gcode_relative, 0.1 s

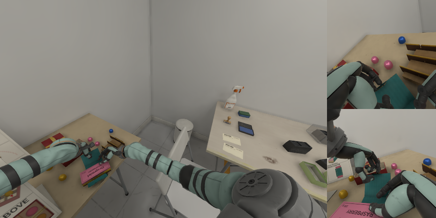R 548 36 44, -7 89 -46, 100 8 0, 6, tips 15 26 104, 13 53 105, 5 36 63. L 611 73 54, -6 -24 -97, -99 -8 8, 13, tips 14 -21 91, 14 -57 92, 5 -36 63. Base. Camera 118 -49 617, 67 -47 -58, -54 -84 5

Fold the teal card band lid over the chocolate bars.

T1 G91 G1 X0.0 Y0.0 Z0.0 A0.0 B0.0 C0.0 S7.6
T2 G91 G1 X-3.0 Y0.0 Z3.2 A0.0 B0.0 C0.0 S12.6
